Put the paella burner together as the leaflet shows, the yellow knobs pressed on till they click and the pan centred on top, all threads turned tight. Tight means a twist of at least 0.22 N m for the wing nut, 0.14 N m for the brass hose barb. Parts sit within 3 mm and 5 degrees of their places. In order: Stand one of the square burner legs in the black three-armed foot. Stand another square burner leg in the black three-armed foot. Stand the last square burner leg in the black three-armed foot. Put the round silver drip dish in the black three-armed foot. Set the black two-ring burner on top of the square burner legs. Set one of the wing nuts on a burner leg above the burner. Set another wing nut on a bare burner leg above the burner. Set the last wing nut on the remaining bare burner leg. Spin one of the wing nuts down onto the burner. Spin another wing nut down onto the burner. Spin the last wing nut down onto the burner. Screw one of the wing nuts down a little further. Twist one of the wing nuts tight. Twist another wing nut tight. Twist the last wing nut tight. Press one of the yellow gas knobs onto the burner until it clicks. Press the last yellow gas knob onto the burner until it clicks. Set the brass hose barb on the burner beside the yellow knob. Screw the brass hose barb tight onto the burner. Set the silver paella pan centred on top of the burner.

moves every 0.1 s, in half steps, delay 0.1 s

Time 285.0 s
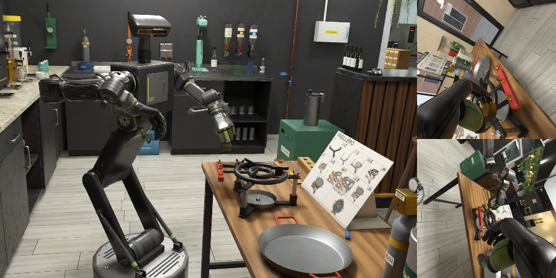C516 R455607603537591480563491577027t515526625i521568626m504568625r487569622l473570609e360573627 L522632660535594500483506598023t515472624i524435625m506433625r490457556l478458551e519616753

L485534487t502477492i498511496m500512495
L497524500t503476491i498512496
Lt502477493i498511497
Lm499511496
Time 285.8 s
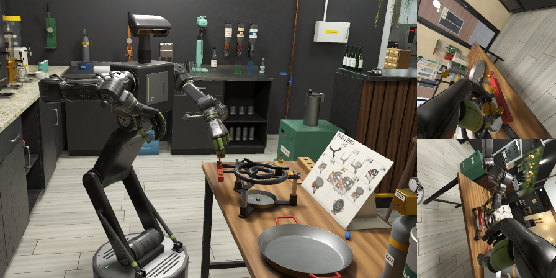C516 R455607603537591480563491577027t515526625i521568626m504568625r487569622l473570609e360573627 L518637655534594499487506599023t514472624i524435625m506433625r490457556l478458551e516617750

L498512509493500508500
L499508504
L499504502
L502502501
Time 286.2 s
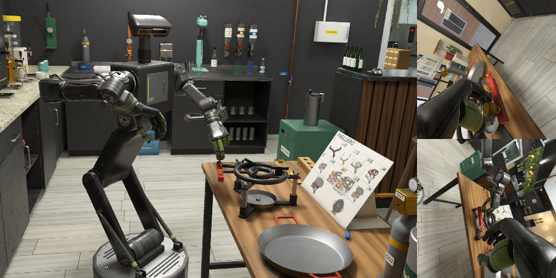C516 R455607603537591480563491577027t515526625i521568626m504568625r487569622l473570609e360573627 L517640656529595496487509599023t514472624i524435625m506433625r490457556l478458551e515620753

L500500503
L499500504t503475491i498512496m500512495
L498500506t504472489i498514495m500514494
L496500505t503477492i498511496m500511495
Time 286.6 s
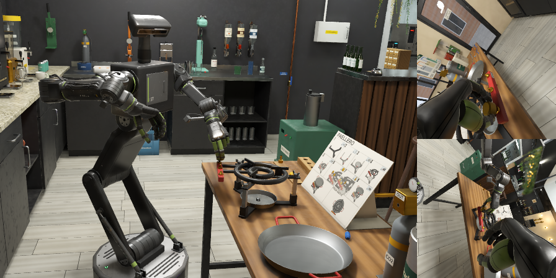C516 R455607603537591480563491577027t515526625i521568626m504568625r487569622l473570609e360573627 L517640656529595496487509599023t514472624i524435625m506433625r490457556l478458551e515621753

L497500500
L498498499m500512496
L502500501
hold
